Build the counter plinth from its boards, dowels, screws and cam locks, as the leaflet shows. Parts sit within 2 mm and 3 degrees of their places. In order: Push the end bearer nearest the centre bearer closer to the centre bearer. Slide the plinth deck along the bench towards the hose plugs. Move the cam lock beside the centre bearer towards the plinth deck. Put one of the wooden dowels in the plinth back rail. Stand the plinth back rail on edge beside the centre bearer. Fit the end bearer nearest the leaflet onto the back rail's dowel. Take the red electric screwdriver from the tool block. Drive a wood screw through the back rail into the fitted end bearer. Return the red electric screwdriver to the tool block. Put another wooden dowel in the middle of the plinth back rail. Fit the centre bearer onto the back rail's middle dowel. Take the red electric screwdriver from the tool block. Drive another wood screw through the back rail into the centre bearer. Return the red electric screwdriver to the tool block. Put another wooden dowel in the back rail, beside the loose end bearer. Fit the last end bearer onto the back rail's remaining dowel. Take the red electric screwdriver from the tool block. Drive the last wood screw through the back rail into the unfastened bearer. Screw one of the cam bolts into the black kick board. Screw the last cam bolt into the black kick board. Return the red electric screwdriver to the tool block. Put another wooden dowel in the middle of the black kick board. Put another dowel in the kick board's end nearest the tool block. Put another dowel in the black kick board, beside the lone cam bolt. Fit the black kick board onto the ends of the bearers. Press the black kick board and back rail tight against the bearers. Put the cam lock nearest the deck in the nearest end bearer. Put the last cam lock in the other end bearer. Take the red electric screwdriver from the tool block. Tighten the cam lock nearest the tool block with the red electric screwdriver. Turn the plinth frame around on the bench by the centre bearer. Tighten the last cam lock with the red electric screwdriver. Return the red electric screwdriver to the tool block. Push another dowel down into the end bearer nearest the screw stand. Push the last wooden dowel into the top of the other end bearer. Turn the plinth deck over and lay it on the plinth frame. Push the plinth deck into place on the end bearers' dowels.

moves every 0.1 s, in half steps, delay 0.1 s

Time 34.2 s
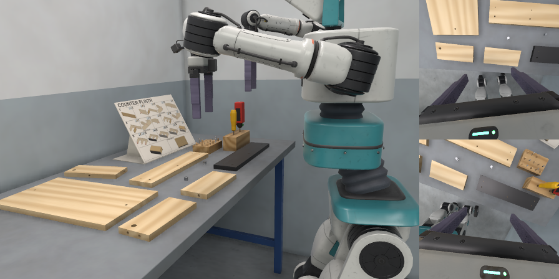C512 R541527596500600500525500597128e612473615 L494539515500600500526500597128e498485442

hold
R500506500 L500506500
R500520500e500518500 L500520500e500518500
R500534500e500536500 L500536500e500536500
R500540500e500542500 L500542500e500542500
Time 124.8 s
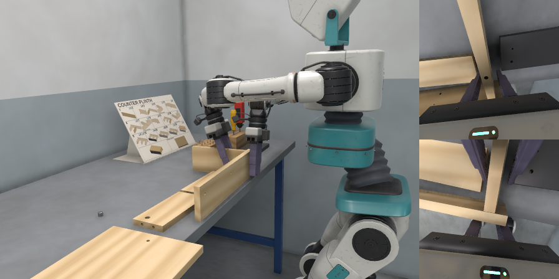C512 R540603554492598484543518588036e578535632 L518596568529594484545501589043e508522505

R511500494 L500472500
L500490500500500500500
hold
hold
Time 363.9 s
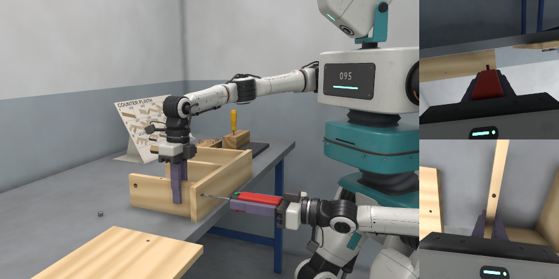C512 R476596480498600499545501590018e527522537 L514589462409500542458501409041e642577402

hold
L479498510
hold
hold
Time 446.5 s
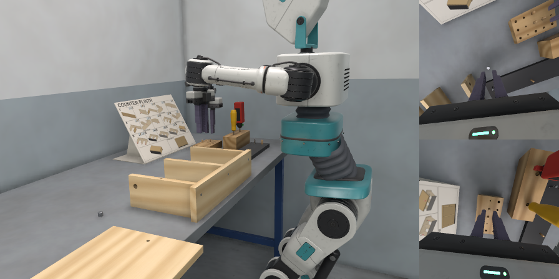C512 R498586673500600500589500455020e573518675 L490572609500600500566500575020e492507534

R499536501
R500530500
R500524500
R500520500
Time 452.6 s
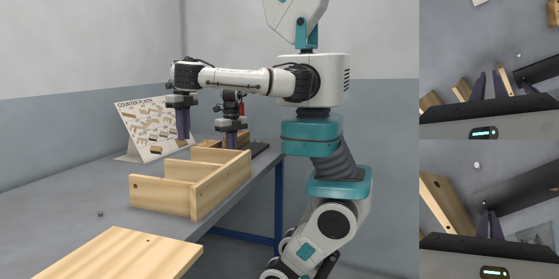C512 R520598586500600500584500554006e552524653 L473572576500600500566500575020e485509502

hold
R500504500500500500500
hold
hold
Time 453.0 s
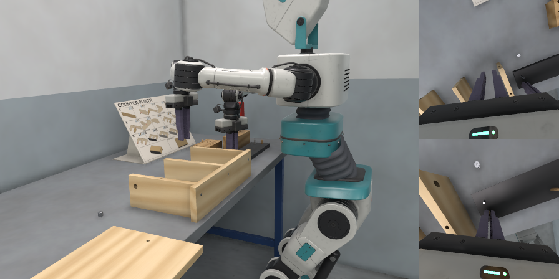C512 R520598586500600500584500555006e553524654 L474572576500600500566500575020e485509502

R500508500
R499512501
R500514503
R500518503
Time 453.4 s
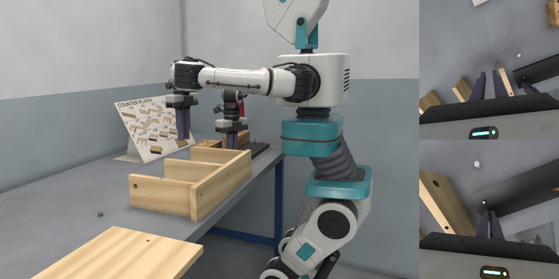C512 R520599586500600500584500555006e553524654 L474572576500600500566500575020e485509502

R501520501
R501520501
R501512501
R501504501501500499514
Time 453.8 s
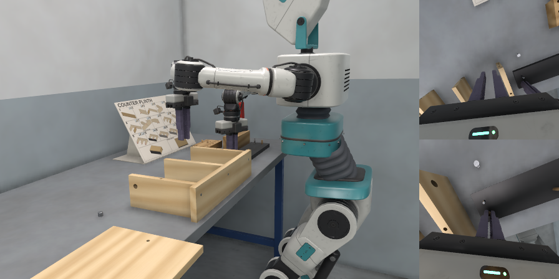C512 R520600586499600500584501555006e553525654 L474572576500600500566500575020e485509502

R500502503
hold
R500502500
hold
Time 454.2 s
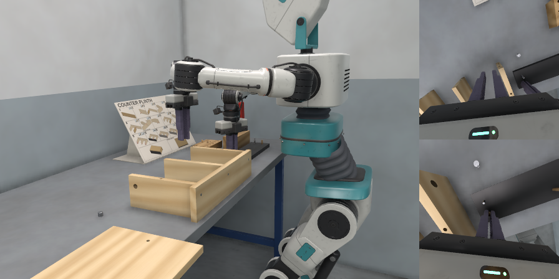C512 R520600586500600500584500555006e552525654 L474572576500600500566500575020e485509502

hold
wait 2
R500498500
R500486500
R500474500
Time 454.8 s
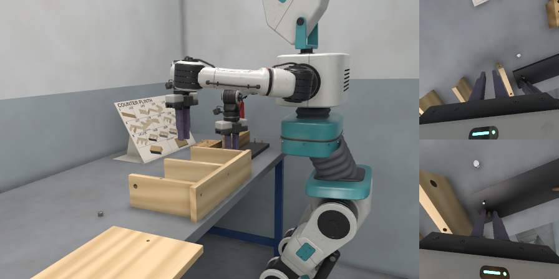C512 R520600586500600500584500555020e552524653 L473572576500600500566500575020e485509502

R500468500
R499470501
R500482500
hold
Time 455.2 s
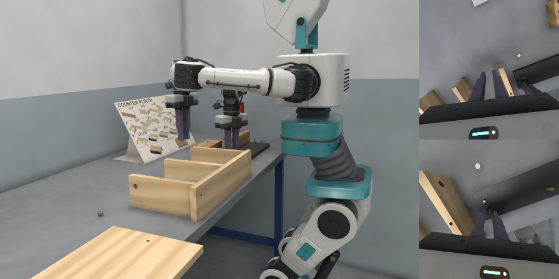C512 R520594586500600500584500555020e552522654 L473572576500600500566500575020e485509502

R500500500
hold
R500494503 L503500503500498500540
R503464508500502500500 L520500517501484496540
R510432521500504500500 L539500531501472493540
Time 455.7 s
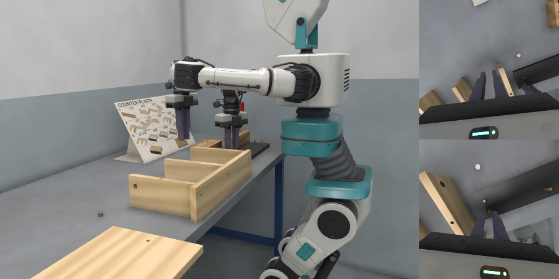C512 R520592586500600500584500555020e552521654 L474572576500600500566500575020e485509502

R522430548500510500500 L548500537500466492540
R536444574500516500500 L549500538501464490540
R541454586500518500500 L548500540503464492540
R542454588500520500500 L548500540503464492540
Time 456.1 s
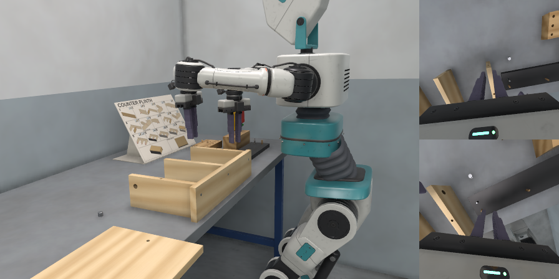C512 R526577599499600500588501547020e563513667 L484572585507600502542495591020e486509509

R542454588500520497500 L547500538501464490540
R542454588500518497500 L547500538501464490540
R542456588501518499500 L547502538503464492540
R542454588501520499500 L548504537503464492539
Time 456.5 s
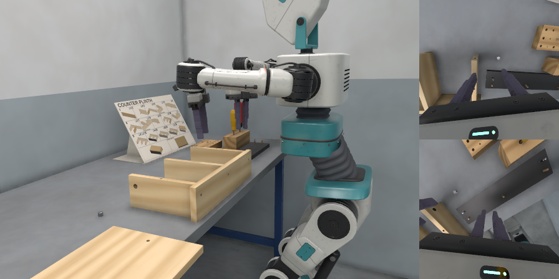C512 R535567618499600499594501533020e582510680 L495572593512599506515492598095e486510515

R541454589501520499500 L547504538501464490500
R541454589501518499500e589484527 L544506538501464490500
R542456588501518499500 L544508538503464492500
R541454586501520499500 L545510537503464492500
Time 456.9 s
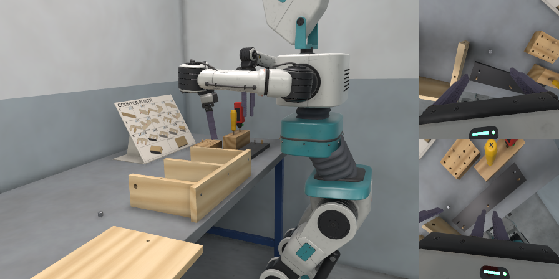C512 R543558635499600500598501521020e597507686 L503573601516598511491491599123e487511519

R542454588501520499500 L545514537501464490500e506502523
R539458582501518499500 L545516540501464490500
R524474552501510499500 L556520548503454489500
R508490520501504499500 L566530555503444486500
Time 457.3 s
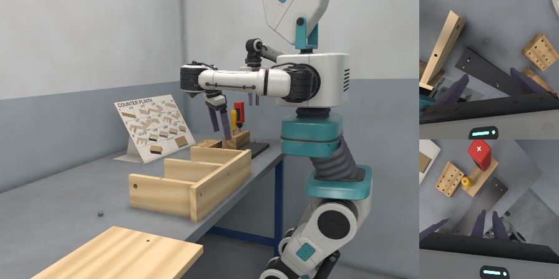C512 R552548654499600500600501507020e614507688 L514575610519597517463491593123e488512524

L569534561503440486500
L569534564503440486500
L570534563504438484500
L566532558506442486500
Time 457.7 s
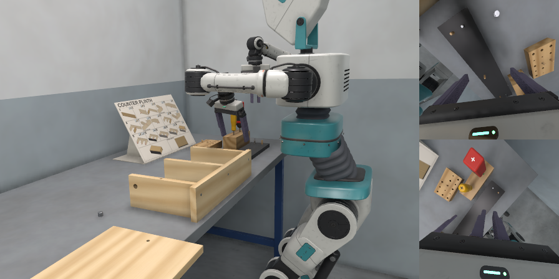C512 R553547657500600500600500505020e616507688 L528583623519595527427496568123e491515534

L541520536503464492500
hold
hold
hold
